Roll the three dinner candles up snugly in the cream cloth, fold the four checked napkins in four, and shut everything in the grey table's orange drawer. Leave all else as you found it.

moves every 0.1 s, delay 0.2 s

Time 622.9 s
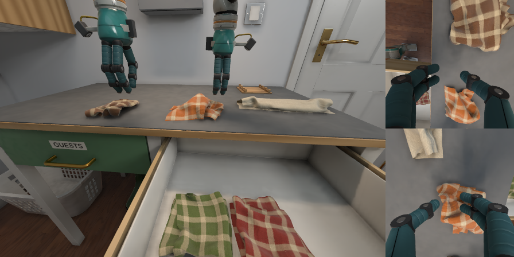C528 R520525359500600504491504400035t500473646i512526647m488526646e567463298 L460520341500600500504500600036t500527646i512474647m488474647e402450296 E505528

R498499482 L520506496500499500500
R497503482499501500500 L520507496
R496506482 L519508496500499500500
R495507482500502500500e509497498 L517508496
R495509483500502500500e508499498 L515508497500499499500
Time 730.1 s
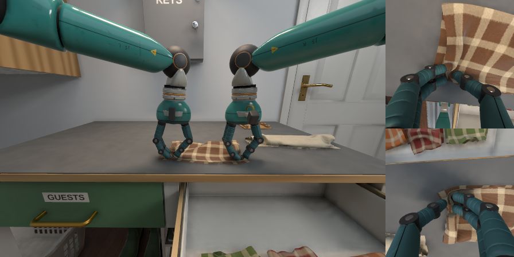C514 R533541338506600500400506502011t500485645i512514647m488512646e590466295 L485541341494600501600506499012t500515645i512485646m488486646e426468303 E500515

R502501500500500502500t500498500 L498501500500500498500t500511501
R502501500t500495500i500511500m500514501 L498501500t500512501i500494500m500494500
R502501500500500501500t500496500i500510500m500512500 L498502500500501499500t500511501i500495500m500495500
R502501500t500495500i500509500m500512500 L498502500t500510501i500495500m500495500
R502501500t500494500i500508500m500511500 L498501500t500511500i500494500m500494500
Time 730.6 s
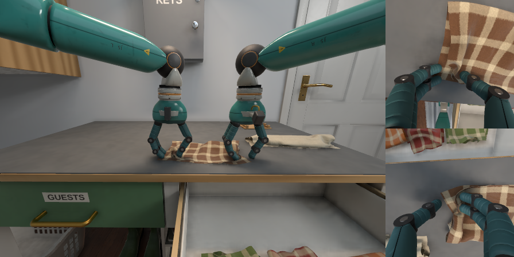C514 R534541338503600501400503501033t500476646i512527646m488526646e592466294 L483541341496600500600504499033t500528645i512477647m488477647e423468302 E500515

R502501501i500506500m500509500 L499501500
R502501501t500494500i500507500m500509500 L499501500t500510500i500495500m500495500
R502501500m500506500 L498501500t500506501i500496500
R502500500i500503501m500503501 L498500500
R501496500m500497501 L500497500t500501501
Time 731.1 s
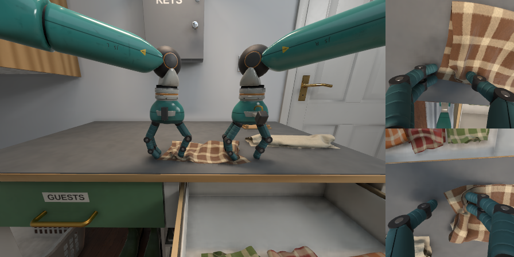C514 R536541338502600501400502501052t500468646i512536646m488539646e594466293 L482541341497600500600503499051t500538645i512470647m488470647e421468302 E500515

R500492500i500500501m500493501 L501493500t500499500m500499500
R500486501i500496500m500492500 L501486500t500496500
R500482500i500495500 L500481500t500494500
R499479500i500495500 L500479500t500494500
R499478500 L500479500
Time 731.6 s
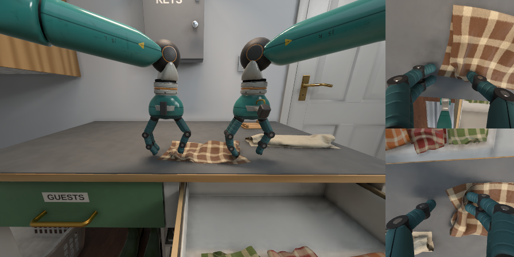C514 R536536338502600501400502501051t500467646i512536647m488534647e595464292 L481537341497600500600503498053t500538646i512468647m488468647e421466301 E500515

R500481500 L500481500
R500483500 L500484500
R500486500 L500485499
R500487500 L500487500
R500492500 L500493500e500493499
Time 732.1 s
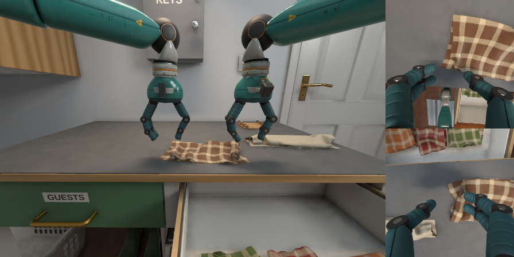C514 R536526337502600501400502501049t500467646i512532647m488532646e595460292 L481526341497600500600503498048t500533646i512468647m488468647e420461301 E500515

hold
hold
hold
hold
hold
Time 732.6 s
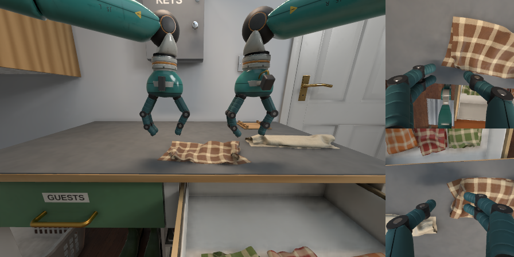C515 R533523338502600501400502500049t500467646i512532647m488532646e593457292 L478523340497600500600503500048t500533646i512468647m488468647e417458299 E500515

L501500500
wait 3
R494502508500500501500t500509500i500491500m500492500 L505503500t500491500i500509500m500508500
R487505516500500502500t500513500i500488500m500488500 L512506500500499500500t500488500i500513500m500512500
R481507522t500513500i500488500m500488500 L516509499t500487500i500513500m500512500
R479508526500499502500t500506500i500494500m500493500 L518509499t500498500i500502500m500501500
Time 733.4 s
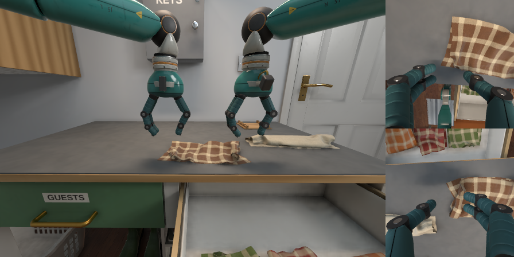C515 R532523339502600501400502500045t500468646i512531647m488531647e591458293 L479524340497600500600503500045t500531646i512469647m488469647e418458300 E500515

R479509526t500504500i500494500m500495500 L519510499t500492497i500506498m500506498
R480510524500500501500t500503499i500498499m500499500 L518511499500499499500t500496500i500504500m500504500
R484511519500500501500t500508497i500495498m500496498 L514512499
R489512512t500502499i500498499m500499499 L508513500t500501501i500500501m500500501
R495515506t500504498i500496499m500496499 L504515500t500492497i500507498m500506498
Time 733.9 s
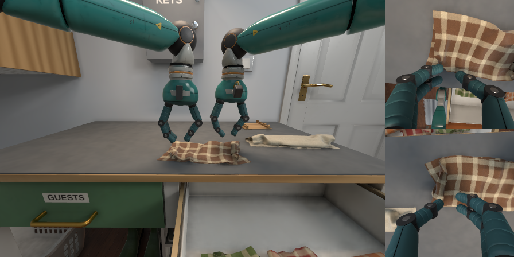C515 R521528352499600500400499500020t500481646i512518647m488519647e576463299 L489529339497600500600503501019t500518644i512482646m488481646e427461301 E500515

R498517502t500506498i500495499m500495499 L502516500t500499500i500501500m500502500
R500518501t500507498i500495499m500495499 L500516500t500501500
R501517500t500495502i500503501m500502501 L500514500
R500513500i500504502m500503502 L500510500t500502501
R500508500 L500507500
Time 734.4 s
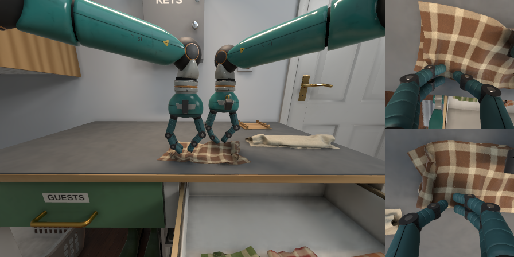C515 R518535355498600500400498499008t500489643i512513645m488514645e571468301 L491536339498600500600502501012t500514644i512486646m488485646e429466302 E500515

R500505500 L500505500
R501504500t500496500i500503500m500503500 L500504500t500503500i500496500m500497500
R502502500i500503500 L498502500
R503501500t500495501i500505500m500504500 L497502500t500505500m500496500
R503501500t500493501i500506500m500504500 L496502500t500507500i500496500m500494500
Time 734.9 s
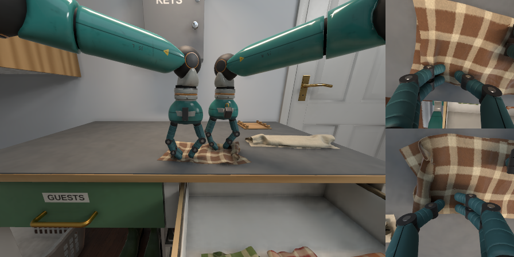C515 R518540355498600500400498499017t500482645i512516647m488517647e570470301 L491540339498600500600502501016t500517645i512484647m488484647e429468302 E500515

R503501500t500492501i500507500m500505500 L496501500500500500500t500507500i500496500m500494500
R504501500t500490501m500505500 L496501500t500509501i500494500m500491501
R504501500t500490501m500504500 L496501500t500509501i500494500m500491501
R504501500t500489501i500504500m500505500 L496501500t500510500i500494500m500490500
R504501500t500489501i500504500m500505500 L497502500t500510500i500495500m500490500
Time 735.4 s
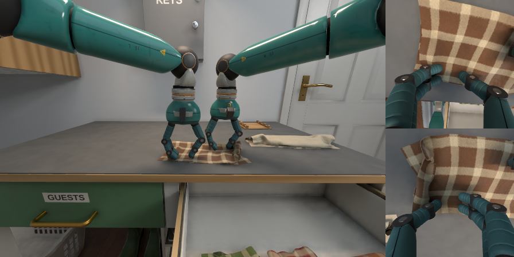C515 R520540355498600500400498499030t500477645i512524646m488523646e572470300 L490541339498600500600502501030t500524645i512478647m488477646e428468302 E500515

R504501500t500489501i500505500m500505500 L497502500t500510500i500495500m500489500
R504501501500500499500t500489500i500505500m500505500 L496501500t500511500i500493500m500488500
R504502501t500489500i500505500m500505500 L496501500500500499500i500493500m500489500
R504501500t500489500i500505500m500506500 L497501500t500509500i500490500m500496500
R505501500t500490500i500505500m500507500 L497501500i500490500m500501500
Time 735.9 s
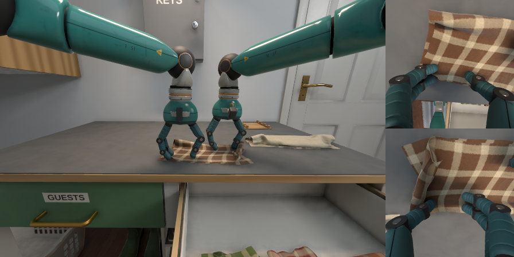C515 R521540355499600500400499499047t500466645i512530647m488529646e573470300 L488541339498600500600502501052t500537645i512471647m488465646e426468302 E500515

R505501501t500489500i500507500m500507500 L496501500t500501501i500488500m500499501
R504501501i500506500 L496501500t500497501i500489500
R504501500t500488500i500508500m500505500 L496501500t500499501i500488500m500494501
R505501500i500507500 L496501500t500499500m500492501
R505501501t500489500i500506500m500505500 L496501500t500502500i500497500m500494500
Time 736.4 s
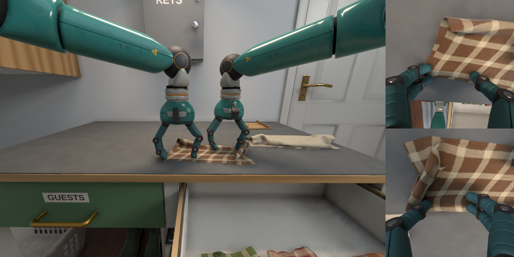C515 R523540355499600500400499499062t500458645i512537646m488538646e574470300 L486541339499600500600501501067t500544646i512458646m488463646e424468301 E500515

R504501501 L496501500i500502500
R504501501t500490500i500505500m500506500 L496501501t500503499i500501500m500495499
R505501501i500503500 L496501501t500502500m500497500
R505501500 L496501500t500501500i500499500m500498500
R504501500t500495499
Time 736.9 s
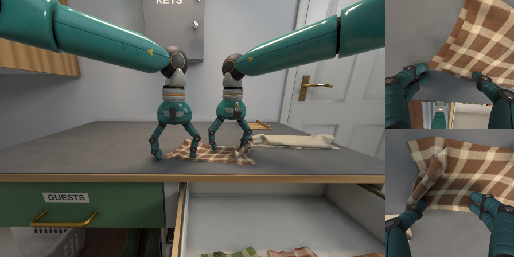C515 R524540355499600500400499499077t500450645i512545646m488543646e575470300 L484541339499600500600501501079t500549645i512453646m488454647e422468301 E500515

R502500501 L499500500
R501495501t500498500 L500495500t500498500
R501489500 L500490500t500497500
R500485500t500503500 L501485500
R499485499t500508500i500496500m500495500 L501484500t500495500i500505500m500504500
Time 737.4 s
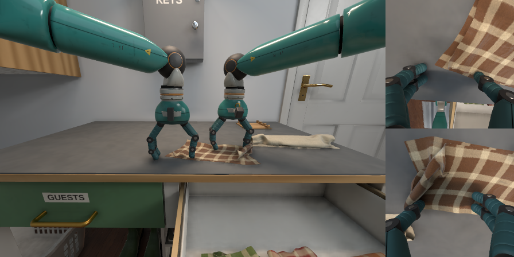C515 R525540355499600500400499499083t500447645i512547646m488546646e576469299 L483540339499600500600501501082t500552645i512452646m488452647e421467301 E500515

R498487498t500515500i500488500m500488500 L499485501t500488500i500513500m500512500
R498489497t500513500i500488500m500488500 L497485503
R496490495t500509500i500488500m500488500 L495485505t500492500i500512500m500512500
R495491492t500510500i500488500m500488500 L494485506t500496500i500505500m500505500
R495493491t500511500i500488500m500488500 L493486507t500496500i500505500m500505500
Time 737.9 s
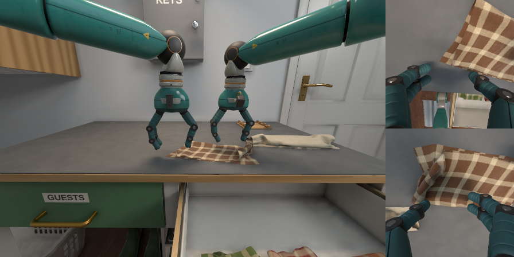C515 R525533354499600500400499499062t500458645i512538647m488537646e577466299 L483532340499600500600501501062t500540645i512462646m488461647e420463300 E500515

R494496490t500512500i500488500m500488500 L491486508t500495500m500504500
R494498490t500512500i500489500m500489500 L491489508t500495500
R494499491t500512500i500495500m500495500 L493492507t500495499i500504499m500504499
R497500494t500504500i500496500m500496500 L496496504t500498500i500501500m500501500
Rt500505500
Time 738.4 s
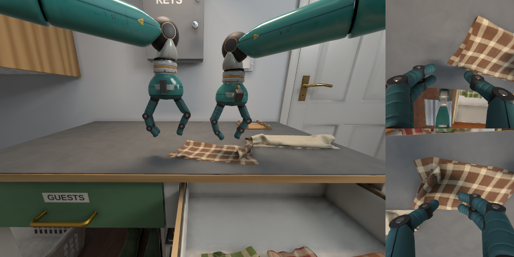C515 R522529349499600500400499499030t500474645i512521647m488520647e579463299 L478524344499600500600501501048t500533645i512469646m488469647e418460300 E500515

Rt500503499i500496499m500496499
Rt500502500i500499500m500499500
R499501500t500503499i500497499m500497499 L501501500500501500500t500505500i500496500m500496500
R498501496500502500500t500501500i500499500m500499500 L504503504500504500500t500507500i500493500m500494500
R497501492500504499500t500503499i500497499m500497499e501495500 L509505509500507500500i500494500m500494500
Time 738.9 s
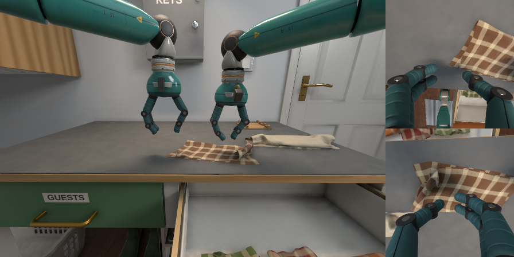C515 R522529348499600500400499499017t500482645i512516646m488516646e579463298 L477523345499600500600501501045t500531645i512470646m488470647e418459300 E500515

R496501490500506499500t500498501i500501501m500501501 L513507513500511500500
R495500488500507499500t500499501 L514508516500513500500
R495500487500507498500t500499501 L515509516500513500500
R496502488499506498500m500501500 L515510514500512500500
R496502491499505499500 L512511511501509500500
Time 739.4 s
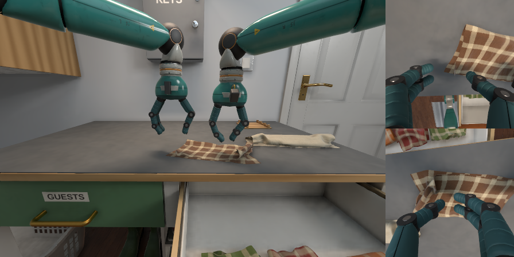C514 R523530344501600500400500509016t500483645i512516647m488515647e582462298 L486526351499600500599501485057t500538645i512464646m488464647e429462303 E500515

R497503494500503500500 L509511508501506500500
R499505497 L507511504
R500509499 L505512501
R500512500 L504514500
R500515500 L503514500
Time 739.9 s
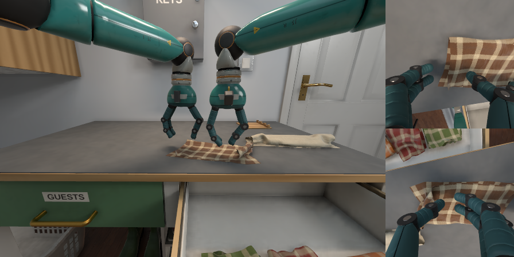C514 R521531340502600500401502516016t500483645i512516647m488516647e582462298 L492532356499600500595501470057t500538645i512464646m488463647e439466304 E500515

R500514500 L503512500
R500512500 L502510500
R500509500 L501508500
R500507500 L500506500
R500505500 L500505500
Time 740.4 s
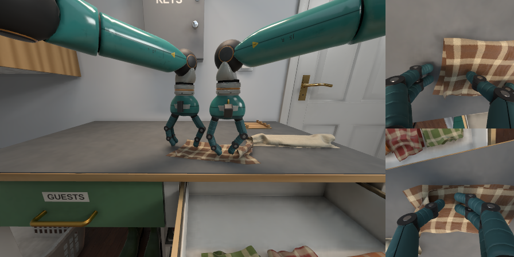C514 R521538339502600500401502516016t500483645i512516647m488516647e582466298 L493539356499600501595501470057t500538645i512464646m488463647e441470304 E500515

R500503500500501500500t500497500i500503500m500503500 L500504500
R501502500
R503502500500501500500t500497500i500505500m500504500
R504501499500502500500t500497500i500507500m500505500
R504501499t500496500i500508500m500505500
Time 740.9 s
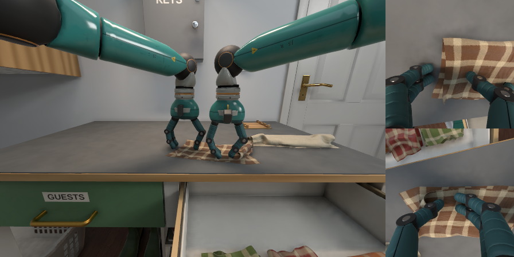C514 R521541340502600500401502517019t500481646i512516646m488517646e582467298 L494541356500600501596501470057t500538645i512464646m488463647e441471304 E500515

R503501499500501500500t500495500i500509500m500507500
R503501499500501500500t500495500i500509501m500506500
R503501500t500494500i500510501m500508500
R503501500500501500500t500494500i500510501m500508500 Lt500501501
R503501499t500495500i500510500m500509500
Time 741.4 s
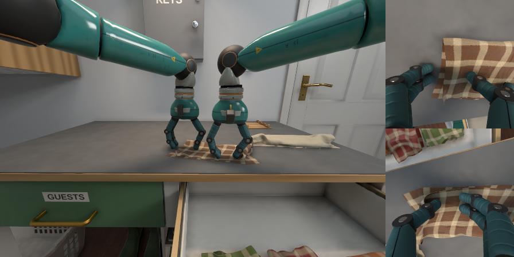C514 R523541339502600500402502519033t500475645i512525646m488525646e584467297 L494541356500600501596501470057t500538645i512464646m488463647e441471304 E500515

R503501499500501500500t500495500i500511500m500508500
R503501500t500494500i500510500m500507500
R503501500500501500500t500493500i500511500m500507500
R503501499t500495500m500506500
R503501499t500493500i500509501m500507500
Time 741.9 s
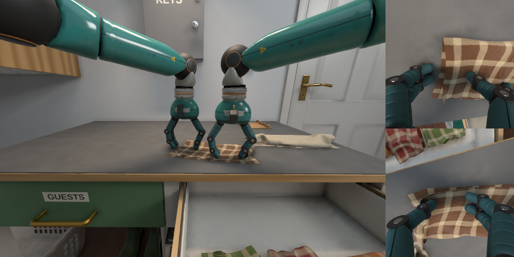C514 R525541339502600500402502521049t500469645i512535646m488534646e585467297 L494541356500600501596500470057t500538646i512464646m488463647e441471304 E500515

R503501500
R503501500500501500500t500495500i500508501m500507500
R503501500i500506500m500501500
R503501500t500495500i500508500m500501500
R503501500i500506500m500499500
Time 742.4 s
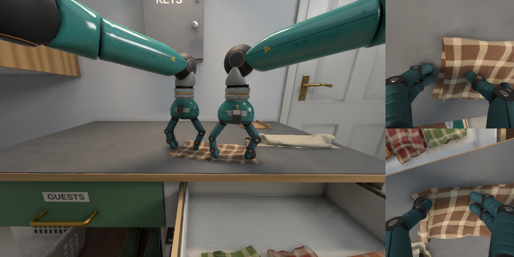C514 R527541338501600500402501522067t500460645i512544646m488544646e587467296 L494541356500600501595500470057t500538646i512464646m488463647e441471304 E500515

R503501500500500500500t500495500i500507500m500502500
R503501500 Lt500502500
R503501499t500495500i500506500m500504500
R503501499t500496500i500505500m500504500
R503501500500501500500t500495500i500505500m500504500
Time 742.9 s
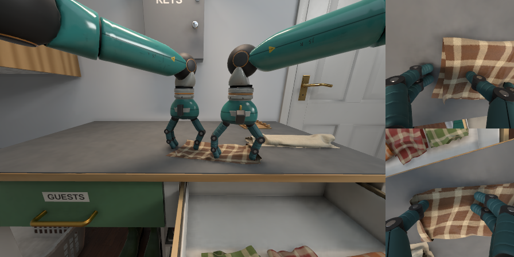C514 R528541338501600500403501522078t500454645i512551646m488546646e589466295 L494541356500600501595500470057t500538646i512464646m488463647e441471304 E500515

R503501500t500496500i500505500m500504500 L500502500500500501500
R503500500t500495500i500505500m500504500
R503500499t500494500i500505500m500505500
R503500499t500496500
R502496500i500499500
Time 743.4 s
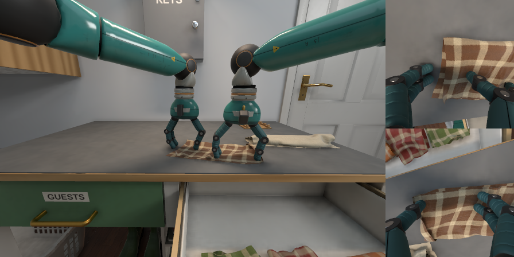C514 R530541337501600500403500523090t500447645i512557646m488551646e591466295 L493541356500600501595501470058t500538645i512464646m488463647e441471304 E500515

R502490500i500497500
R502485501i500496500
R502484501i500497500
R503482501499498500500 Lt500501500
R503480502500495500500
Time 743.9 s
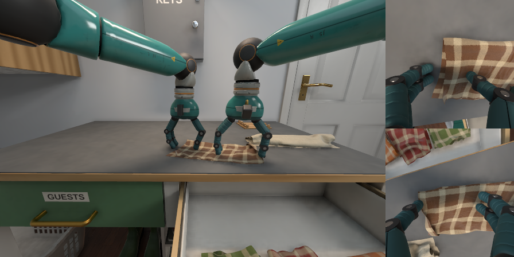C514 R531537337501600500403501523095t500444645i512557646m488555646e592464294 L493541356500600501595501470058t500538645i512464646m488463647e441471304 E500515

R504478504500492500500
R505479506500490500500
R505482506500491500500
R503486504500493501500
R501492502500496500500
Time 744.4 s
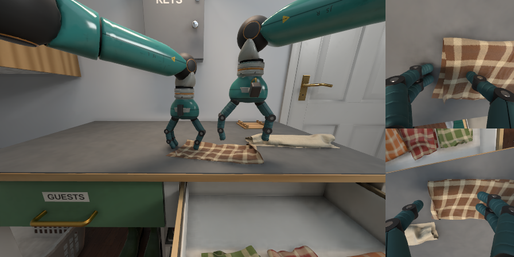C514 R533526339501600500401501512095t500444645i512556646m488555646e593459293 L493541356500600501595501470058t500538645i512464646m488463647e441471304 E500515

hold
hold
hold
R500502502t500503500i500495500m500495500 L502502499
R499502504t500511500i500487500m500487500 L503502499t500496500i500503500m500504500
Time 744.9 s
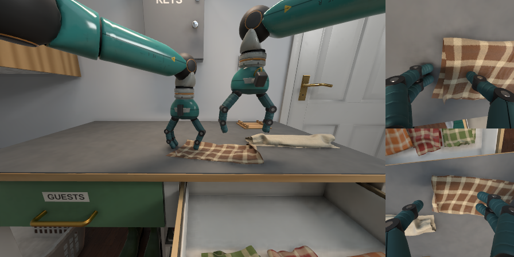C514 R534522340500600500400500506095t500444645i512556646m488555646e593458293 L493541356500600501595501470058t500538645i512464646m488463647e441471304 E500515

R498503506t500511500i500487500m500487500 L503502499t500497500
R498503506t500509500i500487500m500487500 L503502499t500495500i500504500m500505499
R498503507500501499500t500505500i500488500m500488500 L503502499t500487498i500511499m500511498
R498503508t500504500i500488500m500488500 Lt500485497i500512498m500512498
R497503508t500506500i500488500m500488500 L501501500t500479494i500517496m500516496
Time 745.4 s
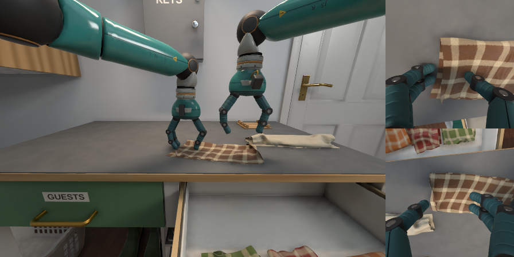C514 R533523342500600500400500506071t500454645i512542646m488542646e592458294 L495541356499600501595501470051t500534645i512466646m488466647e442471304 E500515

R497503508500501500500t500510500i500488500m500488500 L502501499t500503502i500500501m500499501
R498503508500501499500t500512500i500488500m500488500 L503500499t500503503i500499502m500499502
R498504507t500512500i500488500m500489500 L503500499t500503503i500499502m500499502
R498504508500501499500t500512500i500495500m500495500 L503501499t500500501i500501500m500501501
R498505508t500512500i500495500m500496500 Lt500503501i500499500m500499500
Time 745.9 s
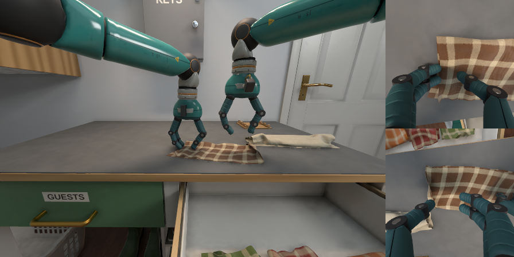C514 R532525346502600500400502508038t500467646i512523646m488522646e587460296 L496541355499600501596501470027t500521644i512477646m488477646e443471303 E500515

R498505507t500503499 L502501499t500505502i500499501m500500501
R499505507t500509496i500490497m500490497 L503501499t500503502i500501501m500502501
R499505506t500502500i500499500m500499500 L503501499t500499500i500502500m500502500
R499506505t500509498i500495498m500495498 L503502499t500492498i500507498m500507498
R500507505t500499502i500504502m500504502 L503502499t500486495i500511496m500512496
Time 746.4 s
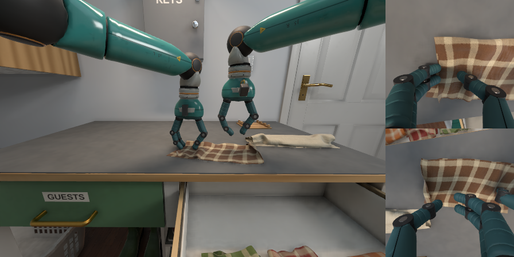C514 R531527350503600500400503509016t500481644i512513645m488513645e584461297 L497541355499600501595501470027t500521645i512477647m488477647e444471303 E500515

R501509504t500501500i500499500m500499500 L503502499t500484494i500513496m500513496
R501511504t500498501i500503501m500503501 L502501499t500486494i500512496m500512496
R500512504t500500501 L502500499t500491497i500509498m500509498
R500513503 L502499500t500496499i500505499
R501513503500501500500 L503499500t500494499i500506499m500506499
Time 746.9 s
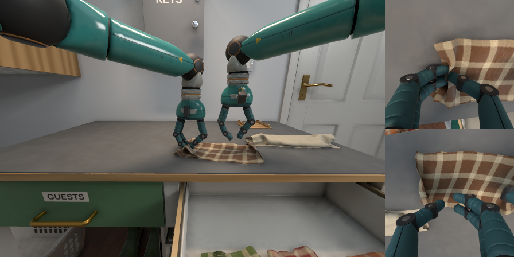C514 R531531352503600500400503509014t500483644i512514646m488514646e582464298 L498541354499600501595501470000t500505639i512490643m488490643e445471303 E500515

R500512502 L503500499t500488495i500511496m500510496
R500511501 Lt500487493i500512495m500511495
R500509501 L502500499t500486493i500514495m500513495
R500508500
R500506500 L502500500i500514494
